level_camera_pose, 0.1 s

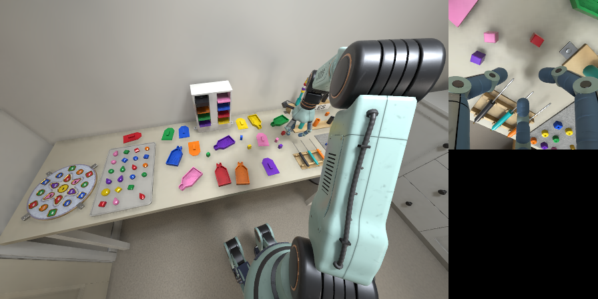R 344 539 530, 0 100 0, 93 0 37, 46, tips 0 -31 147, 27 15 146, -27 15 146. Base. Camera 612, 0 79 61, 100 0 0
R586635383500600500593500537046t500500500i500500500m500500500 B500500500

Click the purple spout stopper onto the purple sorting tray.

R586635382500600500594500534046i500501501m500501501
